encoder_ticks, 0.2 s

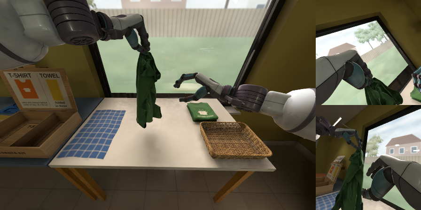R joints -67 108 94 125 33 -3 79, 676 -107 349, 29 76 -58, 66 28 70, 50, tips 22 23 153, 30 93 155, 6 93 154. L joints 144 55 -93 123 42 -41 70, 736 53 527, 61 -35 -71, -62 35 -70, 0, tips 16 -46 153, 29 -61 154, 5 -64 155. Torso joints 414. Base. Head 0 35. Camera 232 0 583, 82 0 -57, 0 -100 0
1282,3280,3114,3475,2426,2013,2943,50,22,23,153,30,93,155,6,93,154,3686,2679,988,3451,2528,1577,2845,0,16,-46,153,29,-61,154,5,-64,155,414,0,0,2048,2048,2445

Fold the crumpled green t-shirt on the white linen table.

1281,3289,3113,3472,2207,2003,3176,50,22,23,153,30,93,155,6,93,154,3684,2676,991,3453,2518,1556,2857,0,24,-74,142,29,-45,147,6,-53,149,414,0,0,2048,2047,2445
